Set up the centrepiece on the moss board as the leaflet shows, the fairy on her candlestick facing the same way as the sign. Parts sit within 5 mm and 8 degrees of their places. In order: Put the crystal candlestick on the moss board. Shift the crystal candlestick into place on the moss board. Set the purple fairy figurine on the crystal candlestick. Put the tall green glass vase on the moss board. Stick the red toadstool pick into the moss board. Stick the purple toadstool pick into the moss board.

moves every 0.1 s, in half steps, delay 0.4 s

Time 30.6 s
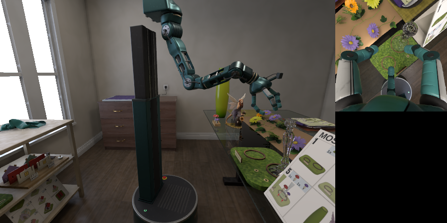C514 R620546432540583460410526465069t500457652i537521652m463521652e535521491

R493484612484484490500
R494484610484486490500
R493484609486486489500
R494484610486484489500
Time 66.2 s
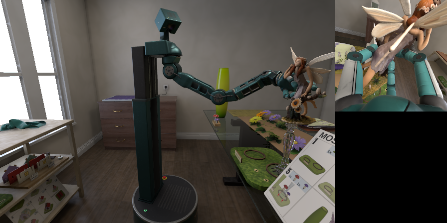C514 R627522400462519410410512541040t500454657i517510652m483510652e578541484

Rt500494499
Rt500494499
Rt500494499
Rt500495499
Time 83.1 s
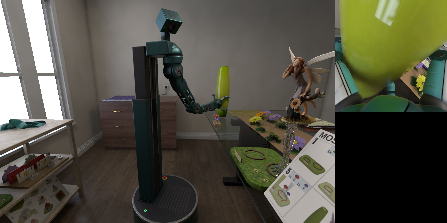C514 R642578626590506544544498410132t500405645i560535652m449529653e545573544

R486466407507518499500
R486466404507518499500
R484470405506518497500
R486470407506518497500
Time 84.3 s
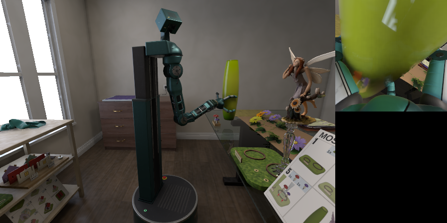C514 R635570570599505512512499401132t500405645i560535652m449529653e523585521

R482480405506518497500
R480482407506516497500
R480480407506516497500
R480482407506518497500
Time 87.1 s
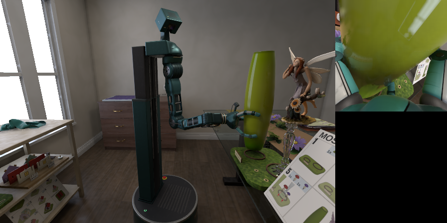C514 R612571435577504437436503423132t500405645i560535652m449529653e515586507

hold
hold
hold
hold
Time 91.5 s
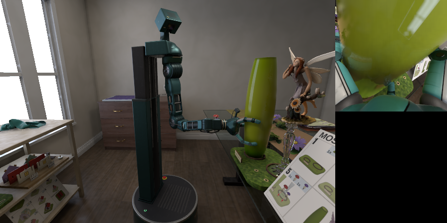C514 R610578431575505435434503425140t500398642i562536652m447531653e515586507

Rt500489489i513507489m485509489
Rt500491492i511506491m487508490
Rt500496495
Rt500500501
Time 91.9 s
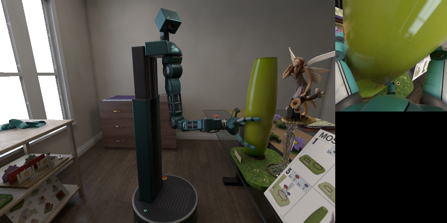C514 R610578431575505435434504425148t500400643i582547648m421546648e515586507

Rt500501502i501501499
R499500501
R493500510t500501501
R484498521
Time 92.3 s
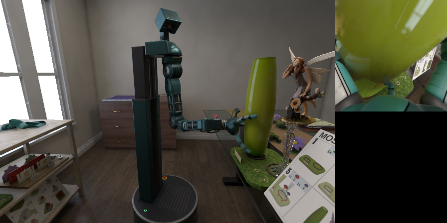C514 R610578431575505434434504425148t500391633i594554638m407554638e515586507

R473498530
R465498535
R455498540
R451496544
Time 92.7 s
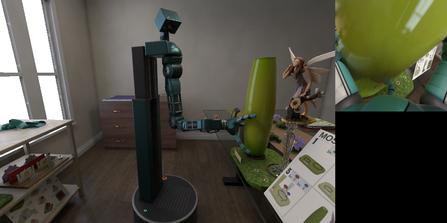C514 R610578432575505435434504425148t500391635i595555637m406554638e514586508

R453496541
R462496533
R479498518
hold
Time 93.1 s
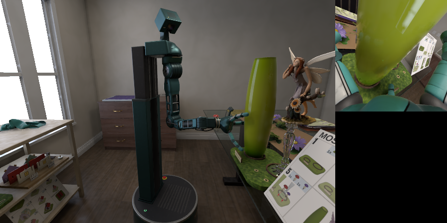C514 R601577440575506435434504425148t500391635i595555637m406554638e506587518

R500500500
hold
hold
hold
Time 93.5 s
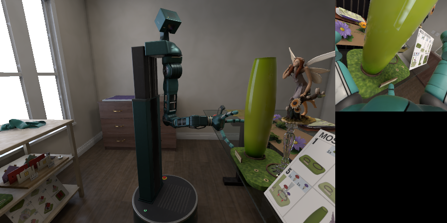C514 R595577446575506435434504425148t500391635i595555637m406554638e503586524

hold
R503504497
R503506497
hold
hold
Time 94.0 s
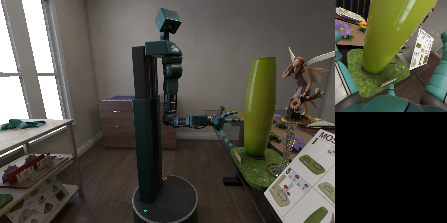C514 R595577446575505435434504425148t500391635i595555637m406554638e503586524

R484488516503498506500t500502502i499499501m501499501
R473478535506496511500t500507506i493496504m507496504
R480474562509490517500t500512510i489494508m511494508
R499480583511486520500t500512509i489494508m511494508
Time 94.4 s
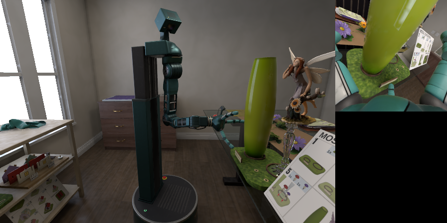C514 R595578445575505435434504425148t500391635i595555637m406554638e503586523

R521492595513484521500t500512508i491495507m509495507
R535502598514484523500t500510506i490494507m511494507
R543508599516484521500t500509506i489493507m511494507
R544512598516484521500t500507504i489494505m510494505
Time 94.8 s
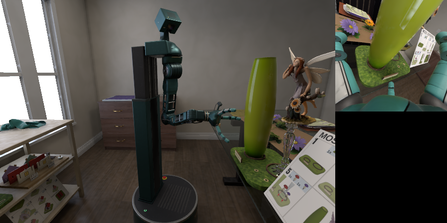C514 R591574455578515439438502422148t500400643i587550642m413550643e500585527

R544516598516482518500t500507503i490494503m509495503
R544516598516484518500t500508501i491495501m509495501
R541518600514484520500t500507500i489494500m510494500
R537518602514484520500t500506500i490494500m509495500
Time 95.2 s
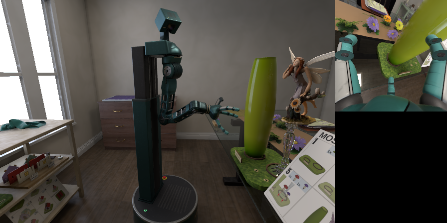C514 R600575478580536451448501415148t500413651i574543651m427542652e496585524

R533518603516484518500t500507500i490494500m509495500
R530518603516484518500t500509500i490494500m509495500
R524516603516484518500t500509500i490494500m509495500
R520514605516484518500t500509500i490494500m509495500
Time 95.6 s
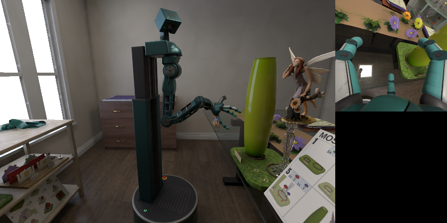C514 R608579499578551464457503410129t500423653i561535652m439535653e501586517

R514514605514486517500t500508500i490494500m510494500
R510514606514486517500t500508500i490494500m510494500
R503512607516486516500t500509500i490494500m510494500
R497510607516486516500t500509500i496498500m509495500
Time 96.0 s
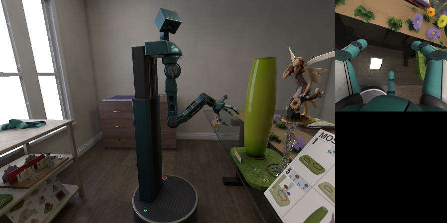C514 R613583521574564478466508406105t500434653i549528652m449530653e511587515

R492510607514486517500t500510500i496498500m504497500
R487508606513486516500t500509500m503498500
R480506605514486514500i499500500
R473506603514486514500t500506499i490494498m510494498
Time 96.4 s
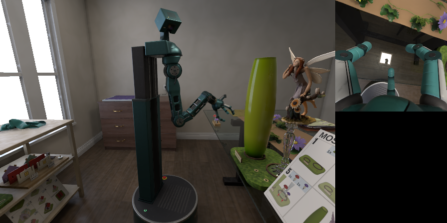C514 R614586544567574491473513405081t500444653i539522653m460523653e520586518

R470504600513488513500t500502500i499500500m501500500
R468504595511490511500t500503499i497498499m503498499
R469504582510490510500t500503500i504502501m496502500
R472504571508492508500
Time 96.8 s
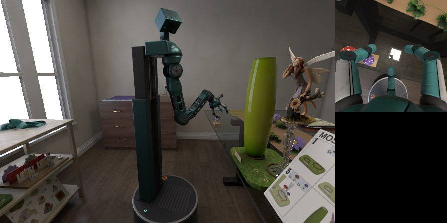C514 R610588566559581504480519404070t500454653i536521652m464521653e525585523

R479510555507494507500
R486512540506496506500
R494508520
hold
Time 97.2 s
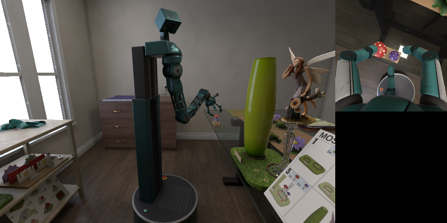C514 R603589584552584513485524404066t500457652i535520652m465520652e527584528

R500500500
hold
R500502500
R510516501
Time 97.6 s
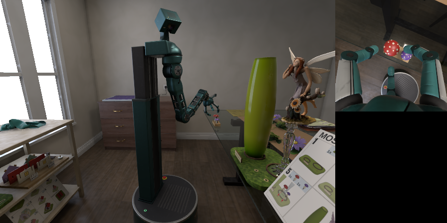C514 R601591590550585516486526405067t500458652i536521653m464521652e527583530

R518530504
R525538506
R524538507
R520532506500498497500
R513522504
R507512501
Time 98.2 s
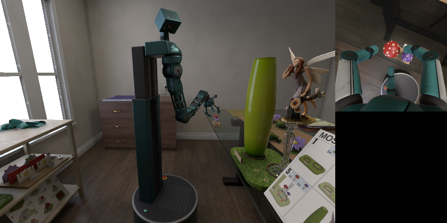C514 R604595590550585516486526405067t500458652i536521653m464521652e527583529

hold
hold
hold
Rt500505500i495497500m504498500
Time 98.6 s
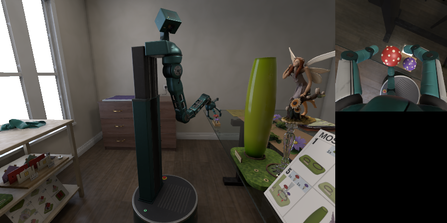C514 R608601591551585516487526404067t500458652i536521653m464521652e528583529

hold
Rt500505500
Rt500505500i495497500m504498500
Rt500505500i495497500m504498500
Rt500505500
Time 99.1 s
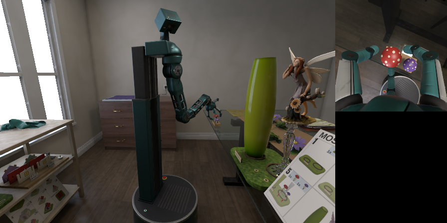C514 R608601591551585516487526404061t500461652i533519653m466520652e528583529

Rt500505500i495497500m503498500
Rt500505500i495497500m503498500
Rt500499500i499500500m503498501
Rt500499500m503498501
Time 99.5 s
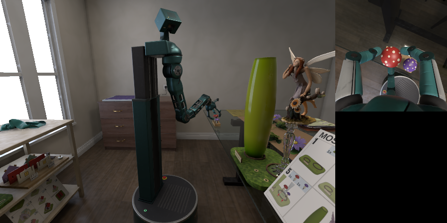C514 R608601591551585516487526404050t500467652i528516653m470517652e528583529

Rm504498500
Rm505497500
Rm505497500
Rm504497500
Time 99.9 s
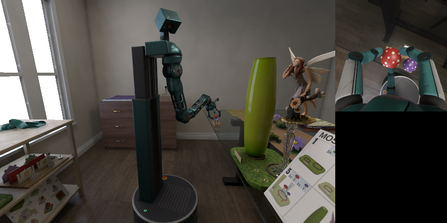C514 R608601591551585516487526404046t500468653i527515653m473516652e528583529

Rm505497500
Rm505497500
Rm505497500
Rm505497500
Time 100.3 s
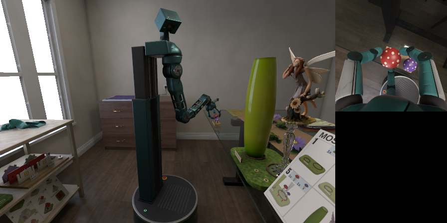C514 R608601591551585516487526404042t500468653i527516653m479512653e528583529

Ri498499499m502499499
Rt500506498i492495497m507496496
Rt500512496i486492494m512493493
Rt500515495i483490493m516491491
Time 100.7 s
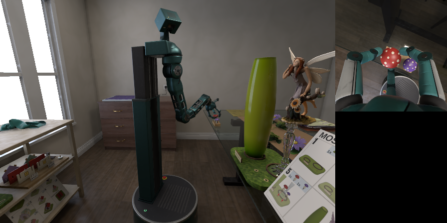C514 R608601591551585516487526404039t500468653i527516653m483510653e528583529

Rt500510497i489493496m511494495
hold
hold
R500486500i489493496
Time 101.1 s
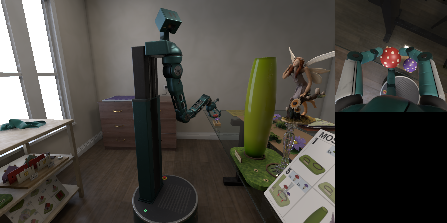C514 R608601591551585516487526404036t500469652i525515652m484509652e528583529

R500470500
R500458500
R500452497
R506440486500502500500
R513430470500504500500
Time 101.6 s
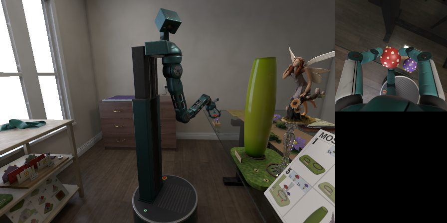C514 R608599591551585516487526404036t500469652i525515652m484509652e529583530

R517434443501508499500
R520446418501510496500
R515464397500512497500
R510478388500512497500t500511496i487492495m512492493
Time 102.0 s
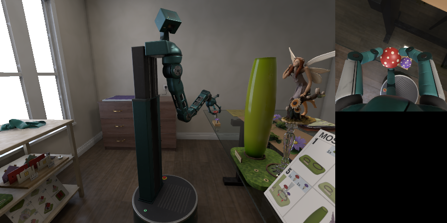C514 R608588589551585516486526405036t500469652i525515652m484509652e533581532

R503492387500512497500t500512496i486491494m514492492
R497498387499512496500t500513495i484490493m515491491
R491502387499512496500i484490493m515491491
R487504388500514497500i484490493
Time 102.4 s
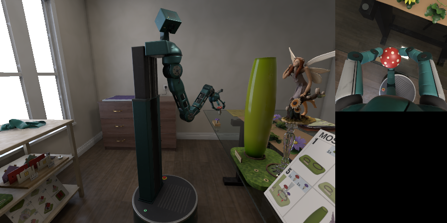C514 R612578572554583513480528406036t500469652i525515652m484509652e535582526

R483506390500514497500i484490493
R480506390500512497500
R477506390499512499500
R476506388500512500500
